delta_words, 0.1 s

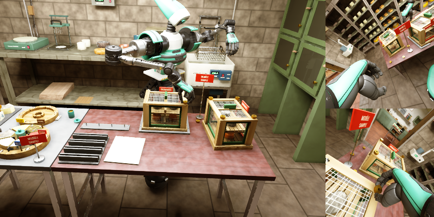R 151 560 1153, -1 100 0, 100 1 -6, 18, tips 13 30 124, 25 62 125, 7 64 126, -10 43 56, -22 42 51. L 498 382 1624, 0 100 0, -12 0 99, 32, tips 15 -24 124, 21 -70 125, 4 -70 125, -13 -71 122, -28 -73 109. Base. Camera 766, 2 47 88, 100 -3 0

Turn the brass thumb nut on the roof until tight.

R up 1 cw 9 close 15t510519494i497490497m499489496r500500500l501499500 L right 0t500500500i500499500m500500500r500500500l500501500 B500500500
